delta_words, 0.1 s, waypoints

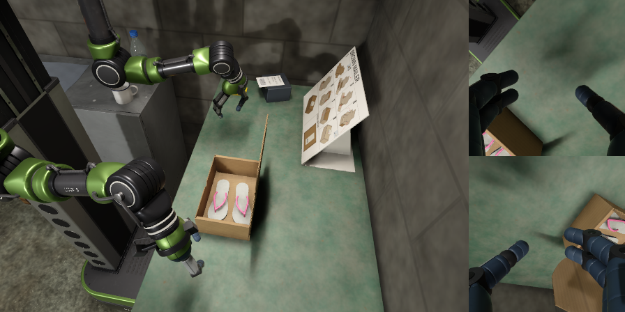R -89 611 260, 24 96 17, -37 -7 93, 40, tips 0 -29 145, 12 27 146, -12 28 146. L -21 660 814, -19 98 2, 84 15 52, 64, tips 0 41 145, 12 -39 147, -12 -40 146. Base. Camera 804, 0 75 66, 100 0 0

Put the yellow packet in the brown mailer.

R near 1 tipaway 0 open 1t500500500i500500500m500500500 L right 6 down 9 away 89 tipaway 2 ccw 8 tipright 2 open 6t500503500i500496500m500496500 B500501500
